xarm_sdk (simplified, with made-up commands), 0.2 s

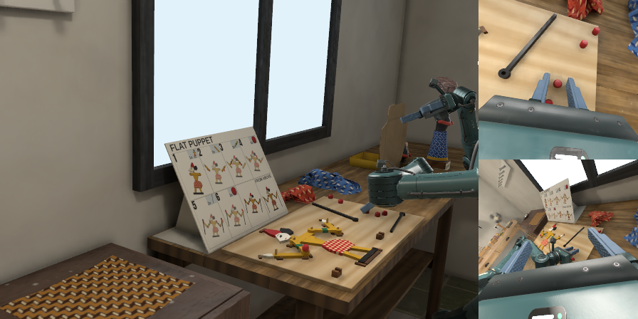R 348 -213 319, 68 67 -29, 55 -73 -40, 110. L 442 -43 31, 69 -11 -71, -16 -99 0, 33. Base. Camera 194 1544 514, 39 -89 -22, -91 -41 4
right.set_servo_cartesian([347.8, -213.1, 319.2, -125.6, -60.6, -13.4])
right.set_gripper_position(850)
left.set_servo_cartesian([442.5, -43.3, 30.8, 179.8, -44.7, -8.9])
left.set_gripper_position(254)
base.move(0.0, 0.0, 0.0)

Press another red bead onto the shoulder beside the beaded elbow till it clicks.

right.set_servo_cartesian([347.8, -213.1, 319.3, -125.6, -60.6, -13.4])
left.set_servo_cartesian([442.2, -44.0, 30.8, 179.8, -44.7, -9.0])
base.move(-0.1, 0.1, 0.0)
